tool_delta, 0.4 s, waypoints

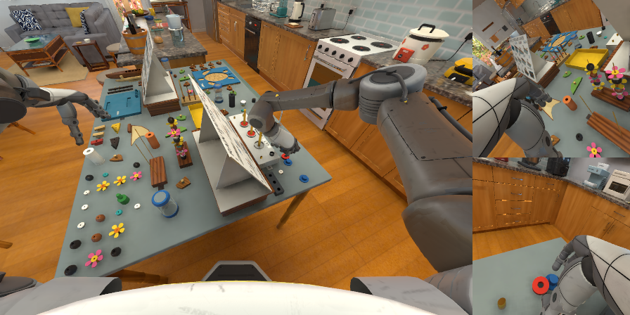R 218 530 491, 16 95 27, 87 0 -50, 29, tips 15 20 122, 17 82 124, 7 47 80, -11 44 72. L -436 313 381, 0 100 0, 0 0 -100, 104, tips 9 10 133, 25 -112 135, 7 -113 135, -11 -113 131. Base. Head 0 50. Camera 595, 0 77 64, 100 0 0

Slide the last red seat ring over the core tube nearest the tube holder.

R496518551500500500500t500500500m500500500r500500500 L499500500 B500500500
